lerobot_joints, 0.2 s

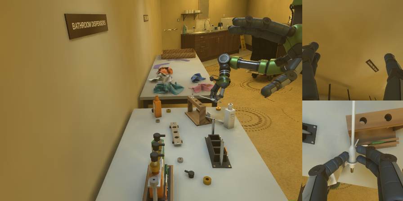R joints 29 -9 104 41 -107 44, 424 -297 164, 37 6 -93, 27 -96 4, 12, tips 0 -15 145, 12 15 146, -12 15 147. L joints 35 3 141 -11 -86 -46, 512 495 571, 96 28 -8, -25 64 -73, 126, tips 0 75 145, 12 -74 147, -12 -74 147. Torso joints 838. Base. Camera 660 914 653, 12 -92 -37, -99 -10 -7
{"right_j1.pos": 29.4, "right_j2.pos": -9.2, "right_j3.pos": 103.9, "right_j4.pos": 41.3, "right_j5.pos": -107.1, "right_j6.pos": 44.5, "right_grip.pos": 10, "right_thumb_x.pos": 0.0, "right_thumb_y.pos": -14.7, "right_thumb_z.pos": 145.0, "right_index_x.pos": 11.5, "right_index_y.pos": 14.7, "right_index_z.pos": 146.3, "right_middle_x.pos": -11.5, "right_middle_y.pos": 15.0, "right_middle_z.pos": 146.8, "left_j1.pos": 35.1, "left_j2.pos": 2.5, "left_j3.pos": 141.3, "left_j4.pos": -10.8, "left_j5.pos": -86.4, "left_j6.pos": -46.2, "left_grip.pos": 100, "left_thumb_x.pos": 0.0, "left_thumb_y.pos": 75.2, "left_thumb_z.pos": 145.4, "left_index_x.pos": 11.5, "left_index_y.pos": -74.1, "left_index_z.pos": 146.5, "left_middle_x.pos": -11.5, "left_middle_y.pos": -74.1, "left_middle_z.pos": 146.5, "t1.pos": 838.2, "forward.pos": 0.0, "left.pos": 0.0, "turn_left.pos": 0.0}

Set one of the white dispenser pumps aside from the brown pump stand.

{"right_j1.pos": 14.5, "right_j2.pos": -5.6, "right_j3.pos": 98.5, "right_j4.pos": 41.7, "right_j5.pos": -103.0, "right_j6.pos": 69.1, "right_grip.pos": 0, "right_thumb_x.pos": 0.0, "right_thumb_y.pos": -9.1, "right_thumb_z.pos": 143.0, "right_index_x.pos": 11.5, "right_index_y.pos": 9.0, "right_index_z.pos": 144.3, "right_middle_x.pos": -11.5, "right_middle_y.pos": 9.7, "right_middle_z.pos": 145.4, "left_j1.pos": 35.1, "left_j2.pos": 2.6, "left_j3.pos": 141.3, "left_j4.pos": -10.8, "left_j5.pos": -86.6, "left_j6.pos": -46.3, "left_grip.pos": 100, "left_thumb_x.pos": 0.0, "left_thumb_y.pos": 75.2, "left_thumb_z.pos": 145.4, "left_index_x.pos": 11.5, "left_index_y.pos": -74.1, "left_index_z.pos": 146.5, "left_middle_x.pos": -11.5, "left_middle_y.pos": -74.1, "left_middle_z.pos": 146.5, "t1.pos": 838.2, "forward.pos": 0.0, "left.pos": 0.0, "turn_left.pos": 0.0}
